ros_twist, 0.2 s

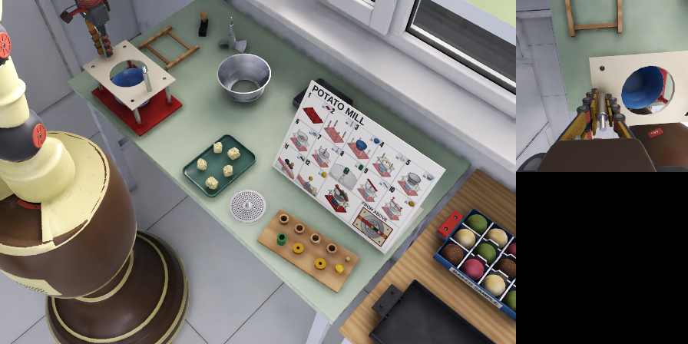R 521 101 162, -2 -1 -100, -44 -90 2, 14. Base. Camera -400 -725 1254, 50 17 -85, 33 -94 0

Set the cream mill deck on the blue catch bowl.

twist: {linear: {x: 0.000, y: 0.004, z: -0.022}, angular: {x: 0.00, y: 0.00, z: 0.00}}
gripper: {position: 0.008}
cmd_vel: {linear: {x: 0.000, y: 0.000}, angular: {z: 0.00}}
